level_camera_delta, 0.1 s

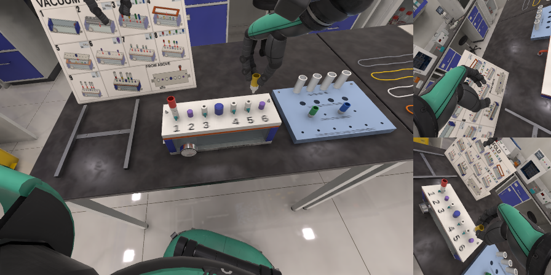R 91 224 298, -1 100 1, -58 -1 82, 10, tips 15 35 124, 24 59 125, 6 60 125, -10 42 58, -22 41 53. L -210 144 433, 0 100 0, -60 0 -80, 36, tips 15 -21 124, 24 -72 125, 7 -73 125, -10 -40 66, -22 -39 59. Base. Head 17 46. Camera 1231, -5 83 56, 100 5 0

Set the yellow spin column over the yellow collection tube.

R443498493501500501490t501506498i499497499m500498499r500500500l500500500 L500500500500500500499t500500500i500500500m500500500r500500500l500500500
